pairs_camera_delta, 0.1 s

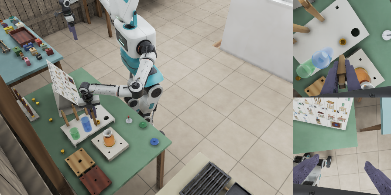R -582 -503 1866, 3 70 71, -46 -62 63, 128. L -356 124 1571, 3 69 72, 97 -19 14, 17. Base. Camera 2112, -3 -70 -72

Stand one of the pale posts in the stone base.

R: position x=+0 y=+0 z=+1 rotation rx=+0.1 ry=+0.0 rz=+0.0 | L: position x=+12 y=+46 z=-33 rotation rx=-1.0 ry=-12.2 rz=-12.5 grip=-17 | base forward=+0 left=+0 turn_left=+0.0
